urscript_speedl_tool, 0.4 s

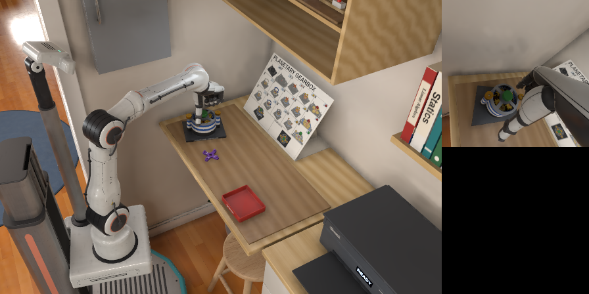R -60 1109 1469, 1 100 0, 33 0 94, 88, tips 21 -9 176, 22 139 179, 9 62 106, -14 58 93, -31 56 84. Base. Camera 1245, 1 67 75, 100 -1 0

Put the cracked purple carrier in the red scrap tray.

speedl(in_tool([-0.085, -0.145, 0.035, 0.00, 0.01, 0.25]), a=5)
rq_move(117)
set_thumb([0.000, 0.004, -0.001])
set_index([0.000, -0.031, -0.001])
set_middle([0.000, 0.000, 0.000])
set_ring([0.000, 0.000, 0.000])
set_little([0.000, 0.000, 0.000])
set_base([0.000, 0.000, 0.000])
